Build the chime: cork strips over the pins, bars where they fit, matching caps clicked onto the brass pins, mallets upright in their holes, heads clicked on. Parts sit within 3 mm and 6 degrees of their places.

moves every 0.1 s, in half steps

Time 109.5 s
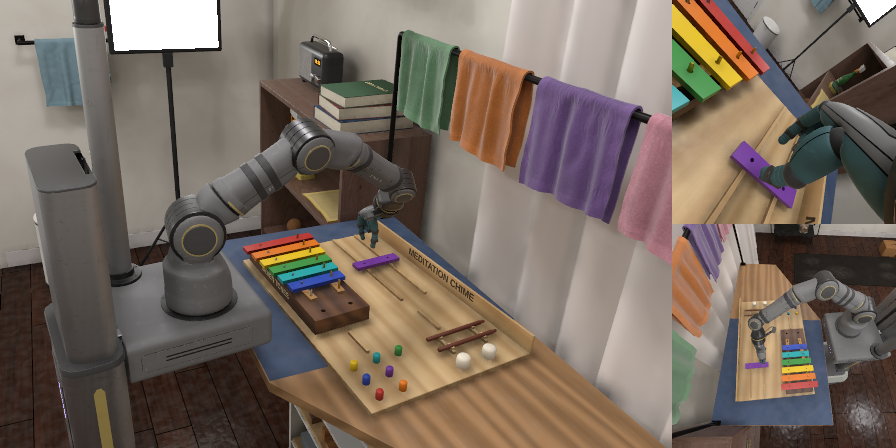C527 R525685599502600501452500587021t512516605i512562606m506536562e486602532

R544550546
R528548528
R515540514500500500500
R505524505
hold
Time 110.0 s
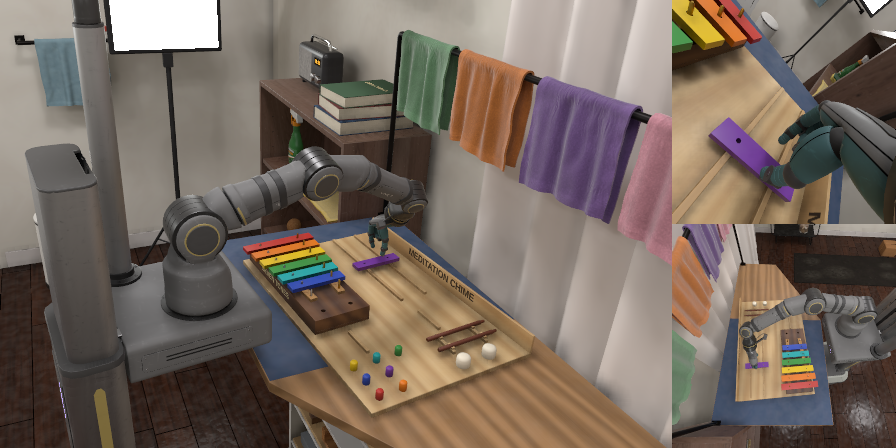C527 R531694606500600500452500588021t512516605i512562606m506536562e490617539

R500502500
hold
hold
R500514498t500499500i500501500
R500528498
R500538498
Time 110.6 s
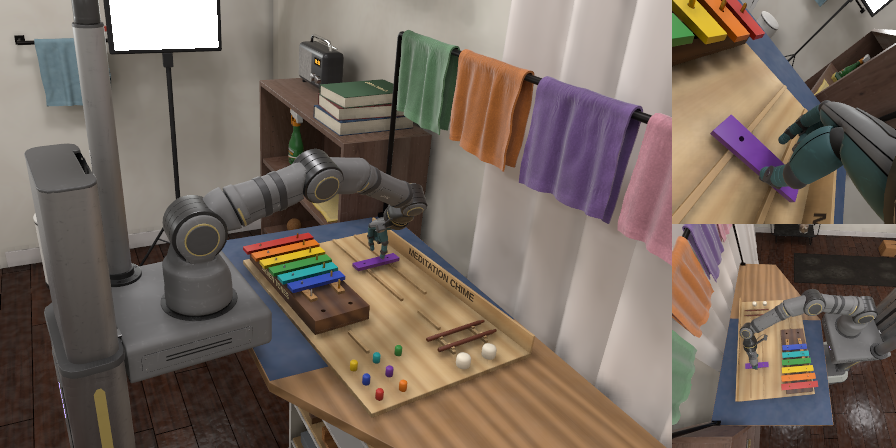C527 R531697606500600500452500588021t512516605i512563606m506536562e491619539

R500534500
R500528500
R500520500
R500514498
hold
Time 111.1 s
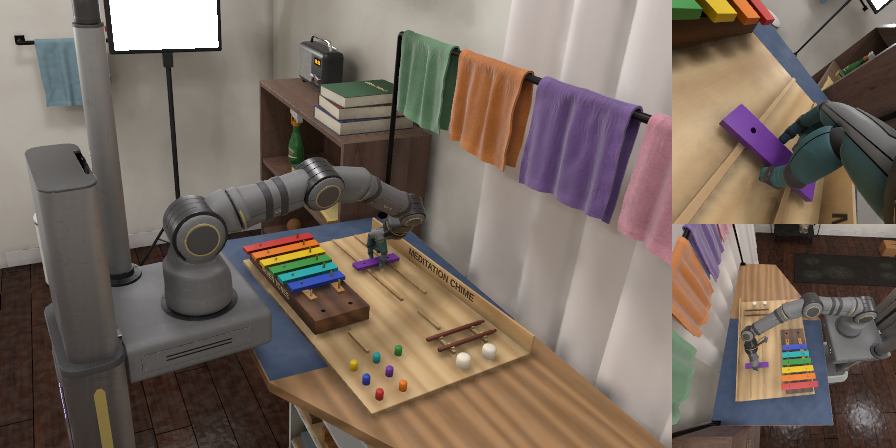C527 R531703606500600500452500588022t512515605i512563606m506536562e491623540

hold
R500498500
hold
Rt501504500i501496500
Rt501506500i501494500
Rt500507500i500494500
Rt500506500i500494500
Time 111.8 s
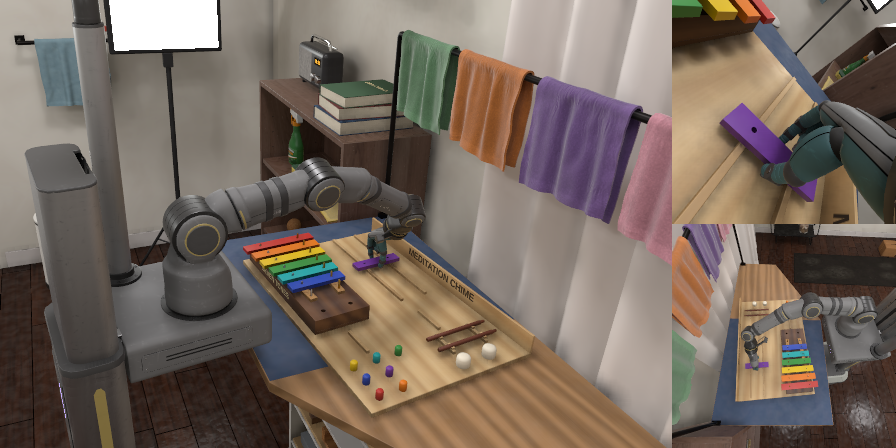C527 R531703606500600500452500588016t513519605i513559606m506536562e491623540

Rt500504499i500496499
Rt501505498i501494498m500500498
R500498498m500500497
R500486498
R500468498i500496499m500500497
R497446495
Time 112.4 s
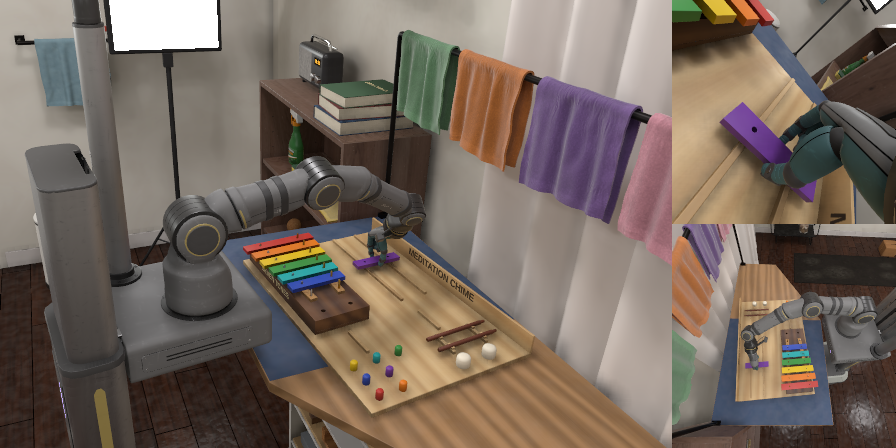C527 R531701606500600500452500588015t513519604i513558605m506536559e491622539

R491430485
R478418466
R463416443t500505499i501495499m500500499
R448426419e461384443
R439440404
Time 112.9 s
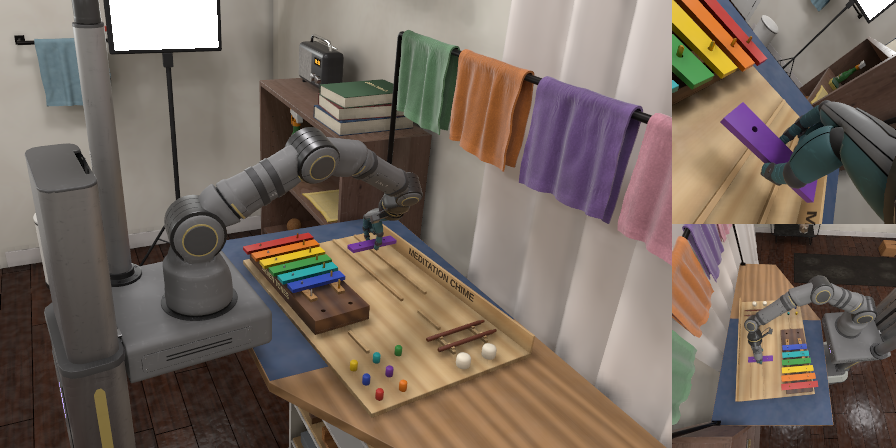C527 R526685597500600500452500588015t513520604i513559605m506537557e487603531

R433456397
R430468392
R429480389500498502500
R427488387
R428498391
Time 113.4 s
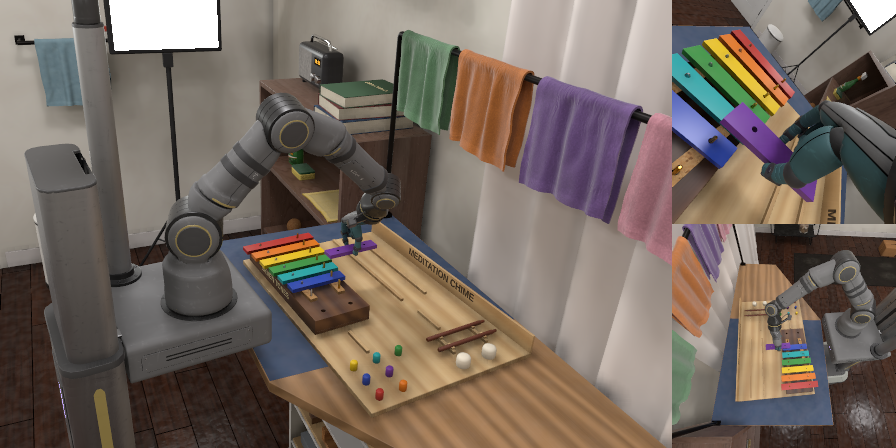C527 R511678574500600501452500588015t513520604i513559605m506536557e474584517

R432508394
R441518407
R451526424
R468532449
R483532471
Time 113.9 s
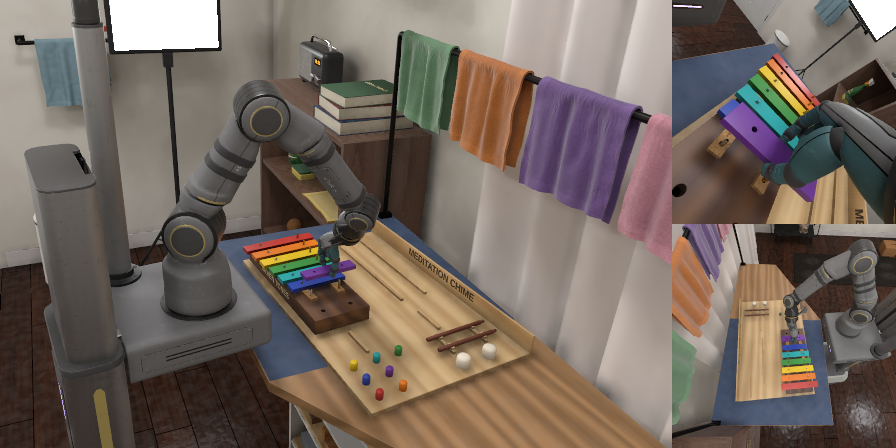C527 R498682555500600501452499587015t513520604i513559605m506536557e466578511

R493524488
hold
hold
hold
hold
R502502499
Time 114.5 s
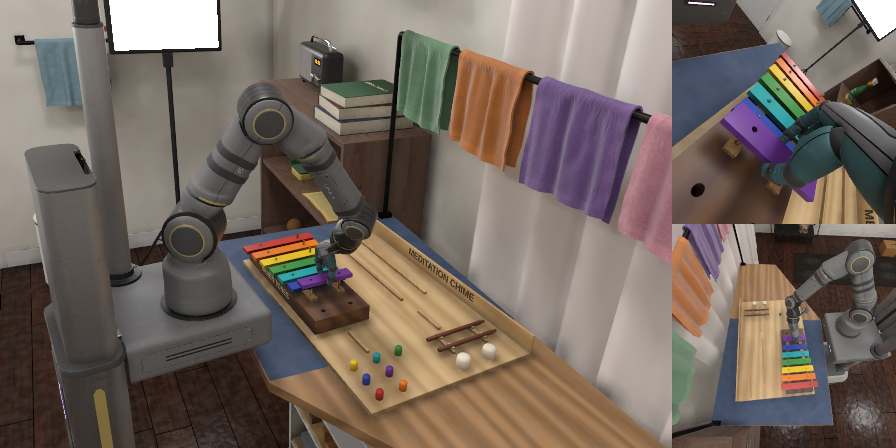C527 R497685553500600500451500587015t513520604i513559605m506536557e468579510

R502506499500500498500
R502508499
R502508500
R502508500
R502508500
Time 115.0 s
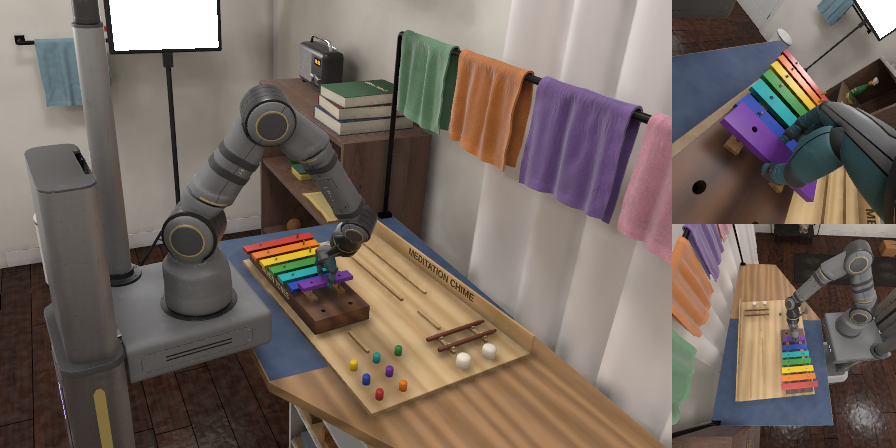C527 R497687553501600501451500587015t513520604i513559605m506536557e469579510

R500510500
R500510500
R500510500
R500510498
R500510498
